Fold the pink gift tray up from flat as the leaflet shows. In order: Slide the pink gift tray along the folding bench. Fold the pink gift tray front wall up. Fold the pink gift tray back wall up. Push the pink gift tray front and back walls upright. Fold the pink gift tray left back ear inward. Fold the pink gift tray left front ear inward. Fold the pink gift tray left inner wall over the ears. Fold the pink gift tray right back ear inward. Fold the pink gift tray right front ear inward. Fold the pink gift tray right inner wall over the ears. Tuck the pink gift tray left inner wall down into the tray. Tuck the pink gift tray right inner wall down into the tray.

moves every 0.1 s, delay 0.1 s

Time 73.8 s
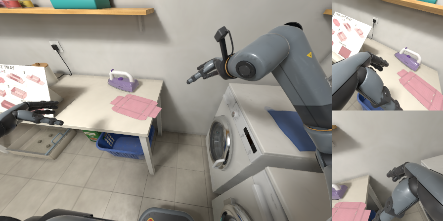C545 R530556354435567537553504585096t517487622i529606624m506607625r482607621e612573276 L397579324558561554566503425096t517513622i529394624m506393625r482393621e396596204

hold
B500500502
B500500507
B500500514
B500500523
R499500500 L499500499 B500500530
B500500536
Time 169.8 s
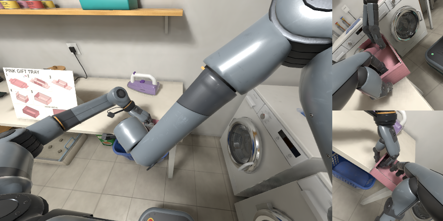C545 R477617313499599490518510598096t517470613i531622613m506623614r480623610e543505288 L469631346501600500403501524001t516459621i525442624m506440623r486439620e395577288

R476505511e483512504
R482505511e488510503
R491502507
hold
R500500501500500501500
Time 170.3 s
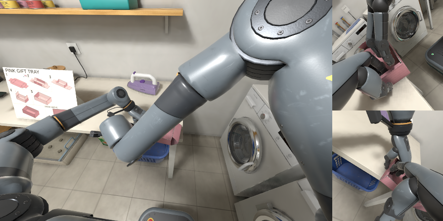C545 R468618317499599490518510598096t517470613i531622613m506623614r480623610e535510290 L469630346501600500403501524001t516459621i525442624m506440623r486439620e395577288

hold
hold
R502503502
R503506503
R503507503 Lt504483493m500503498
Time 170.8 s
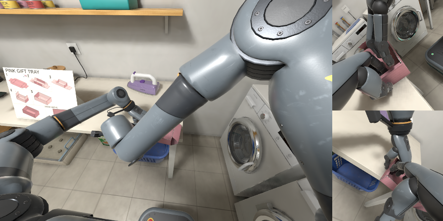C545 R468619317498599490518511598096t517470613i531622613m506623614r480623610e535510290 L469630346501600500403501524001t516459621i524442624m506440623r486439620e395577288

R501507502
R500507501
R500506501
R500505501
R500505501e502507505
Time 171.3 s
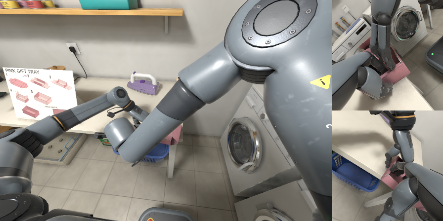C545 R468622318498599490518510598096t517470613i531622613m506623614r480623610e534512291 L469630346501600500403501524001t517459621i524442624m506440622r486439620e395577288

R501505501e505510508
R501506501e506509507
Re504507505
hold
Ri500499501
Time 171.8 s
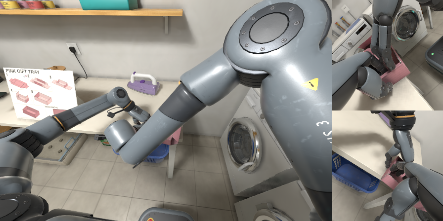C545 R468623318498600492517508598096t517470613i531623612m506623614r480623610e536515293 L469631347501600500403500524001t516459621i524442624m506440622r486439620e395577288

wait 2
R501506501i500499501 Lt504484494m500504498
R501509501
R502510500
R502510500i500497502 L499506500
R502510501
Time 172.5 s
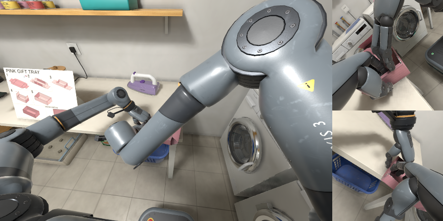C545 R468624318498600493517507598096t517470613i531625611m506623614r480623610e535516294 L469631347500600500403500524001t516459622i525442624m506440622r486439620e395577288

R502510502i499495503
Ri499494504
hold
Ri499494504
Ri499493504
hold
R502508501t500501502i499492505m500498502r500498502 Lt504488496i499511496m500503499
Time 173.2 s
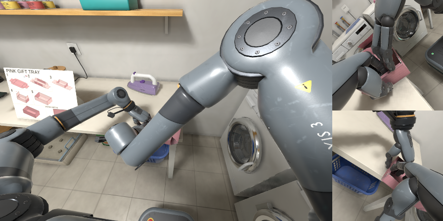C545 R468624319497600495517506598096t517470613i531624612m506623614r480623610e535516294 L469631347500600500403500524001t516459622i525442624m506440622r486439620e395578288

R501503501t500509504i499489507m500492506r501492506 Lt501496499i500504499m500501500
R500496502t500512506i498486509m500488508r501488508 Lt500501500i500499500m500499500r500499500
R500486502496500499500t500511505i498486509m500488508r501488508 L499503500t500501500i500499500r500498500
R502477500499498499500t500506503i498485508m500488505r501488506 L500500500500500501500t500502500i500498500m500498500r500497500
R506474499502496500500i499487506m500488503r501488503e513481492 L501497498501500504500t500502500i500498500m500497500r500497500
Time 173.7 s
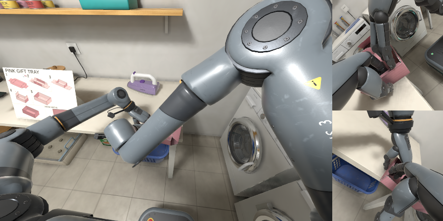C545 R468621318498600492517508598096t517480618i530614619m506613622r481613618e537514292 L469631346500600500403500524004t517461622i525440625m506439622r486439620e395577287

R513476497503494500500t500501500i499488503m500488501r501488501 L502496497502500507500t500508500i501493500m500493501r499494500
R527479496505491499500t500503501i499491501m500489500r501489500 L504497497502499507500t500513501i501490500m500489502r499491501
R540482496507488499500t500504502i499491500m500488500r501488500 L506499498501497505500t500513501m500492502r499493501
R545488495508486500500t500508503i499489500m500487500r501487500e544481488 L508500498501497505500m500496501r500497501
R544493495508485500500t500511503i499487500m500487500r501487500 L508501498501497504500m500500501
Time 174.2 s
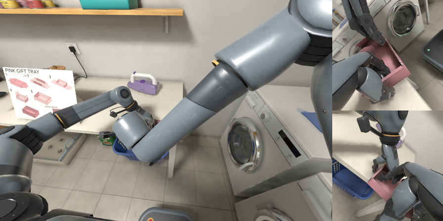C545 R480608318500600501503499600094t517485621i528596624m506595624r483595621e551503288 L470630345491600502403491522026t517472623i526431625m506429624r485429620e395575289

R537496497508484501500t500510502i499488500m500488500r501488500 L505505498501498502500t500502500
R528500500509483503500t500509501i499488500m500488500r501488500e528490486 L501508499500499501500
R524501502509483504500t500511500i499488500m500488500r501488500e499473473 L499508500
R523501504508483503500t500512500i499489500m500495500r500495500e507482480
R522501507508482503500t499511500i500495500m500495500r500496500e542511498 Li500497501
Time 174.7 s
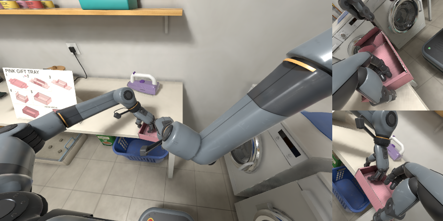C545 R498606317492598517474482595060t517500624i526577625m506575624r485575621e566495280 L472631345487599502403487519029t516477623i525432624m506430624r485429621e395575290

R523502510508482504500t499511500i500497500e568533504
R523502512509482504500t500512500e574543498 Li500497501m500499500
R520501511509482504500t500512500e572549489
R517501511509482505500t500503500i500498500m500499500e568553480 Li500495501
R517501511509483506500t501511498i499493498m500496499e559556473 Lm500498501
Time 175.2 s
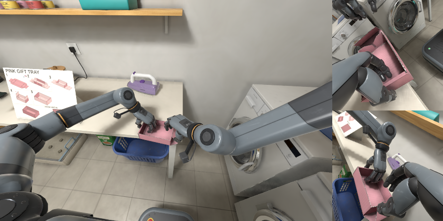C545 R508606321478594527446465577037t517518624i526571625m506570624r485571621e597510277 L472631345487599502403487519029t516477623i525432624m506430624r485429621e396575290

R515502510506488504500t500503500i500501500m500501500e541544476 Li500494502
R510502508503493503500t501510498i500497499m500498499e522528485 Lm500498501
R504501505502495503500t500499501i500504501m500502501 Li501493502
R502501504501496503500
R504501504501496503500m500502501 Li501492501
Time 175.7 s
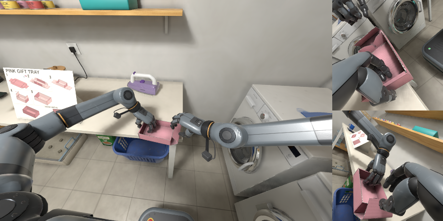C545 R514607325466589531435454560025t517527623i525568624m506569624r485571621e617530268 L472631345487599502403487519030t516477623i525432625m506429625r485429621e396575291

R500500501501494504500
R498500499501493504500
R505504505501496501500e515542483 Li501492501e501502500
R507507508501499499500e512550483 Li501491501e502502500
R502506505501497500500e508555482
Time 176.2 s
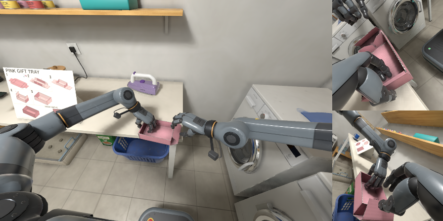C545 R515607326459586529432449553031t517523624i526570625m506571625r485571621e624546261 L473631345487599502403487519030t516477623i526431624m506429625r485429621e396575291

R504502504502497502500e505558476
R508500504502497503500e502549475 Li501491502
R507501504501497503500e499535482 Li501491502
R504502504501497503500e497526489 Li501490502
R503503504502497502500e497522490
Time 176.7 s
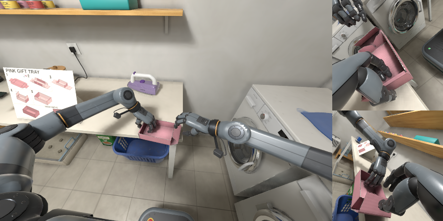C545 R518609328455584529431447548031t517523624i526570625m506571625r485571621e626571251 L472631345487599503403487519031t516477623i526431624m506429625r485429621e396575291

R503503504502497502500e496520492
R503502503501496502500e496518493
R504503504501495503500 Li501489501
R506507507503491505500
R508511510505487508500 Lm500500501
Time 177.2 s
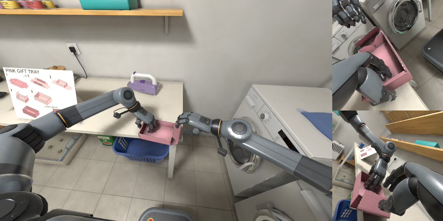C545 R520609329449582528430442542031t517523624i526570625m506571625r485571621e623583246 L472631345487599502403487519031t516477623i526431625m506429625r485429621e396575291

R507514510505485509500
R503517509504486509500 Li501489502
R500521509503488508500
R498522508503489507500 Li501489502
R498515505501493505500 Lm500501500
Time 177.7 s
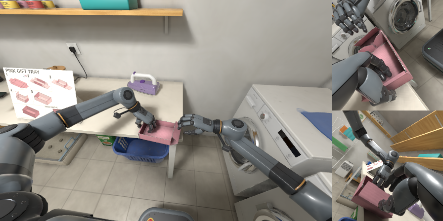C545 R522617333431570519432429519031t517523624i526570625m506571625r485571621e612602246 L472631345487599503403487519031t516477623i526430625m506429625r485429621e396575291

R499506502500498502500
hold
Li501489501
R499501501
R495504501500503500500
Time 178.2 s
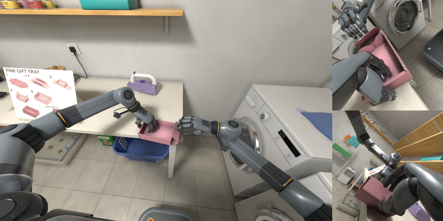C545 R521620334427567516435425514031t517523624i526570625m506571625r485571621e608605248 L472631345487599502403487519031t516477623i526430625m506430625r485429621e396575291

R491506501500506501500 Lm500499499
R488505503499504499500
R487502506498501496500
R487501508498500494500
R487502507498500492500
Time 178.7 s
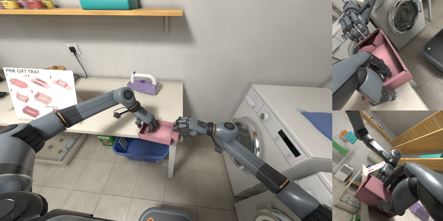C545 R516622335429568519434427518031t517523624i526570625m506571625r485571621e607606249 L472631345487599502403487519031t516477623i526429625m506429624r485429621e396575291

R487501506498501491500
R488500505497500490500
R489500504496500488500
R491500503496500486500
R493500502496500484500t499500499
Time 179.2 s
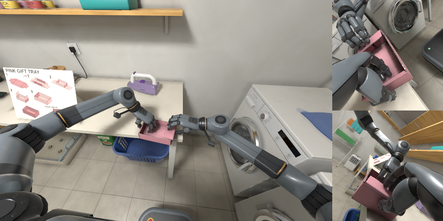C545 R510623337443581515422441521031t517523624i526570625m506571625r485571621e610597259 L472631345487599502403487519031t516477623i526429625m506429624r485429621e396575291

R495500501495500483500
R497501502495500483500
R498502502495500482500
R499505502495500482500
R500506501495500484500
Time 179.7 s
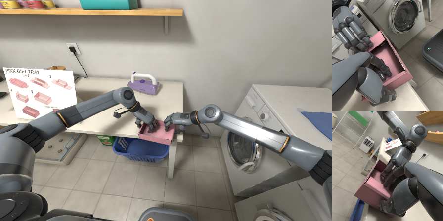C545 R508624337471595508408470525032t516523623i526570625m506571625r485571621e611578275 L472631345487599502403487519031t516477623i526429625m506429624r485429621e396575291

R501505501497500490500t500500501
R501502501499500496500
hold
hold
R500505501499497495500t501504500i500497500r500498500
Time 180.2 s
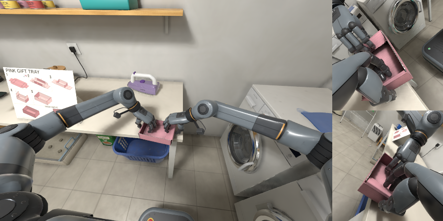C545 R509626337487599504404486526032t516523624i526570625m506572625r485571621e609571281 L472631345487599502403487519031t516477623i526429625m506429624r485429621e396575291

R501509501497494491500t501509500i499492500r501492500
R501510501497494491500t500511500i500498500r501491500
R501509501498495493500t500505498i500497499m500498499r500496500
R501505501499497496500t500502498 Li501490502
R501502501500499498500t501504498i500495499m500494499r500499500
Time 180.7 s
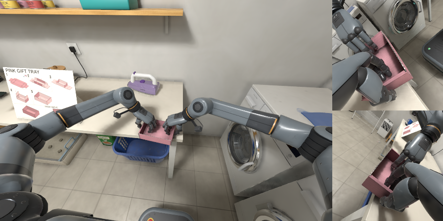C545 R510629337499600500402499518021t517532624i525567625m506571625r486563621e605569285 L472631345487599502403487519031t516477623i526429625m506429624r485429621e396575291

R500500501r500499500
R500498501t500505500i500495500
Rt500504499i500495499m500498500r500499500 Li501490501
R500498501t500504499
Rt501506499i500494499m500498500
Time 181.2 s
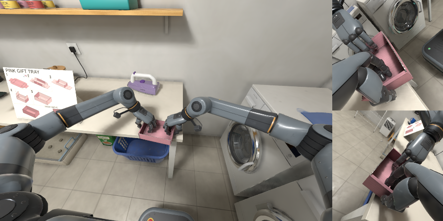C545 R510629337501600500401501517013t517536622i525564624m506565624r486563621e604569286 L472631345487599502403487519031t516477623i526429625m506429624r485429621e396575291

Rt501506498m500498500r500499500
Rt501508498i500495499m500498500r500498500
R500500501t501509497i500494498m500497499
Rt501510497m500497499
Rt501510496i500494498m500497499r500498499
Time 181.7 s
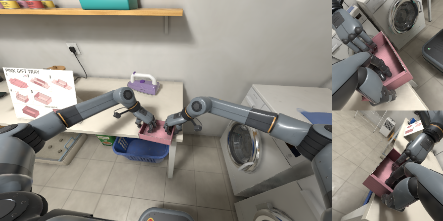C545 R510629337501600500401500517007t517538622i525560624m506562624r486561621e604569286 L472631345487599502403487519031t516477623i526430625m506429624r485429621e396575291

Rt501511496 Li501489501
Rt501512496i500495499m500498500
Ri500494498 Le499493502
Rt502514495i499493498m500498500 Le498483504
Rt502515494i499492497m500497499 Le498478505
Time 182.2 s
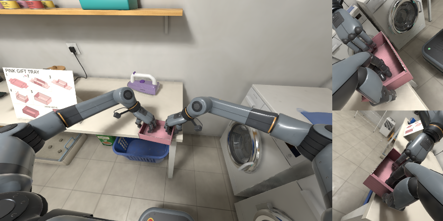C545 R510629337501600500402501517003t517540622i525558624m506559623r486559620e604568286 L472631345487599502403487519031t516477623i526430624m506429624r485429621e396573291

Rt502516493i499491497r500499500 Le499475506
Rt502517493i499490497m500497499 Le501475507
Rt503518492m500497499 L499507501501500501500i501488502e502477506
Rt503519492i499489496m500496499r500499500 Le503478506
Rt503521491i499489496 Le504479506
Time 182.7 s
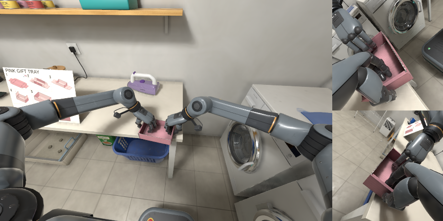C545 R510629337501600500402500517002t517540622i524558624m506558623r486558620e604568286 L472631345487599502403487519031t516477623i526430624m506429624r485429621e395560294

Rr500499500 Le504480505
Rt503520491e499498501 L499502501e504480504
R499502501t503518492i499490496e500505499 L498485501e500481499
R500503500t503517494i499491497 L498469500
Rt502516494 L498464500501499500500i500504499
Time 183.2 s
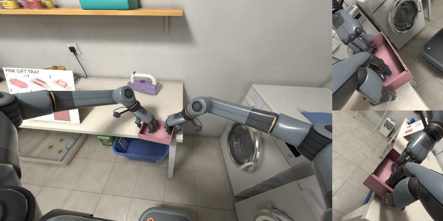C545 R510629337500600500402500517001t517540622i524558624m506558623r486558620e604569285 L472628345487599502403486519036t516477623i526420626m506429624r485429621e397549295

R500503501t502515494i499492497m500497499 L497470500501495498500i499509499
R497504505t502514494 L492477501501488493500i499510499
R494504511t502512495i499493497 L488483500502481489500
R491503515m500497499 L485488500503478487500
R490503517t502514495 L487491500503478487500
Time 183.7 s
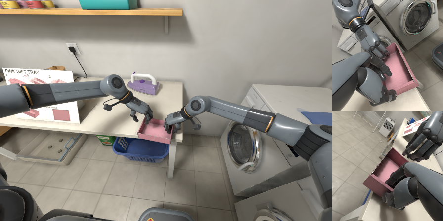C545 R508629339500600500401500517001t517540622i524558624m506558623r486558620e602570287 L469613345495600503400495502032t516477623i526428625m506429624r485429621e390543286

R489503519t502516493i499491497m500496498 L491496499503478487500
R489503521t503517493r500499500 L496500498503478487500
R489503521i499490497 L503503496504478487500
R489503520t503517493m500495498 L510504495504478487500
R489503519r500498500 L516505494503478487500
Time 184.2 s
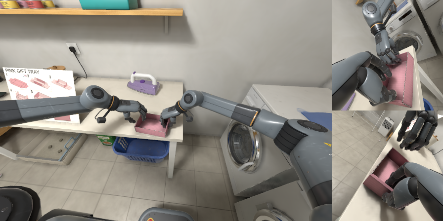C545 R503629349500600500401500517001t517541622i525558624m506558623r486558620e593571293 L467611344516598512410520462031t516477623i526429625m506429624r485429621e381541270

R490503518m500496498 L520506493503478487500
R492503516t502516494i499491497 L523506493504477487500
R494503512 L524505493504477487500
R497503506t502515494i499492497m500496499r500498499 L524505494504478488500
Rt502514494m500497499 L523506496503480488500
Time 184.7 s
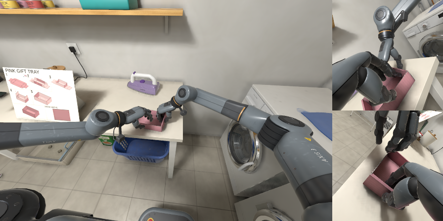C545 R498629358500600500401500517001t517540622i524558624m506558623r487557621e584572297 L478613341531591528441542431031t516477623i526429625m506429624r485429621e380545267

R501505501t502513495 L521509499503482489500
R501506501i500493498r500499500 L519512502503484491500
R501507501 L519516506503486492500
L516516507502488493500
L509510504501493496500
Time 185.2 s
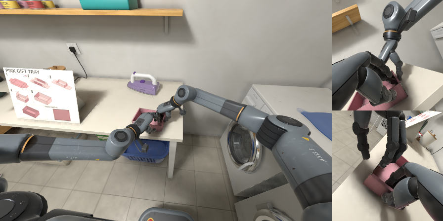C545 R497629358500600501401500517001t517540622i525558624m506558623r487557621e584572297 L489618342536582544475554419031t516477623i526429625m506429624r485429621e384563278

L503503502
hold
hold
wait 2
L500501502
hold
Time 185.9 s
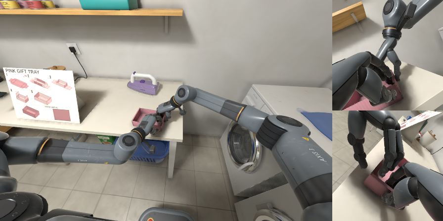C545 R497629358500600501401500517001t517540622i525558624m506558623r487557621e584572297 L491620343536581547482555419031t516477623i526429625m506429624r485429621e387568281

hold
L499505502
L499509503
L500510502
L500509501
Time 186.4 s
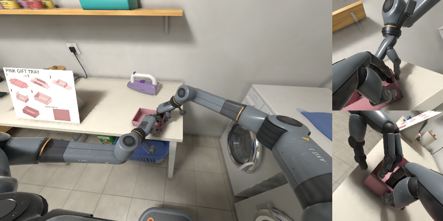C545 R497629358500600501401500517001t517540622i525558624m506558623r487557621e584572297 L491622343536581547482555419031t516477623i526429625m506429624r485429621e387569281

L499507501
L499508501
Rt502512496r500498499 L500510502i500502499
L500511502
R500507501 Li500504499
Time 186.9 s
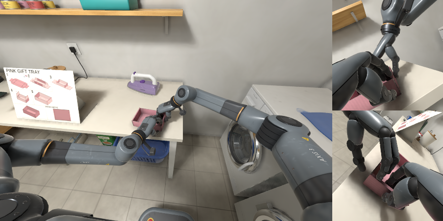C545 R497629359500600501401500517002t517540622i525558625m506558623r486557621e584572298 L491624343536580548482557419033t516477623i526427625m506429624r485429621e387571281

hold
Li499506500
Rt501511496i500494498 Li499507500
Li499508500
Li499508499
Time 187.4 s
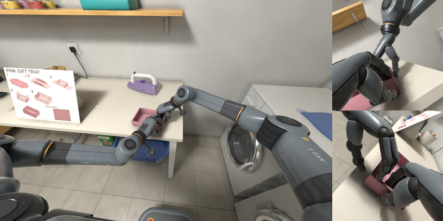C545 R497629359500600501401500517002t517540622i525558625m506558623r487557621e584572298 L491625343537579549483557420033t516477623i526427625m506429624r485429621e387572281

Li499508499
Rt502512496 Li499509499
R500505501t501509497i500495498m500498499 L500507503
R500503501t500503499i500498500m500499500r500499500 L500501503
R500501501t500499500i500501500m500501500r500501500 L500493502i499509498
Rt500499500i500501500m500501500r500501500 L500486501i499508498
Rt500498500i500502500m500502500r500502500 L499481499i500503499e497485500
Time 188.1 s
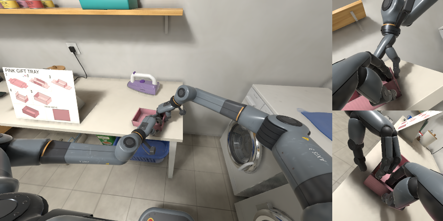C545 R497629358500600500401500517004t517539623i525559625m506559624r486558621e584572297 L491623343536581547482555419029t516477623i525435624m506429624r485429621e387570280

Rt500498500i500503500m500503500r500503500 L497480494i500496501
Rt500493500i501506500m500506500r499507500 L496481491i501494501
Rt500490501i501507500m500507501r499508500 L497488494
Rt500491501r499507500 L498496498i500497500
R500500500t500494501
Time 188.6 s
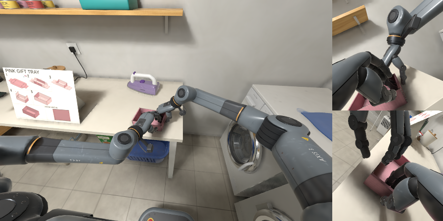C545 R497630358501600500401501517019t517531623i525566625m506566624r486566621e584572297 L490614341536581547482555419030t516477623i526431624m506429624r485429621e385564278

Rt500497500
Rt500498500
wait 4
L500500499
R500499499
hold
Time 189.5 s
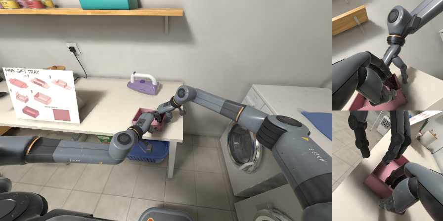C545 R497630358501600500401501517025t517526623i525568625m506567625r486568621e584572297 L490615340536581547482555419031t516477623i526430624m506429624r485429621e384564278

hold
hold
Le499503498
Le498512493
R500500500 L501500499e498520489
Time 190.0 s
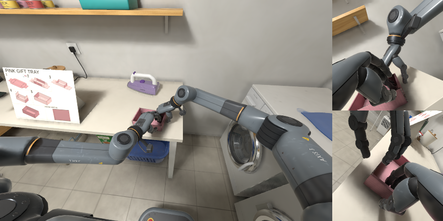C545 R497629358501600500401501517025t517526623i525568625m506567625r486568621e584572297 L489614340536581547482555419031t516477623i526430624m506429624r485429621e384564277

Le498523487
Le499524486
Le500525485
Le501525484
Le503527483
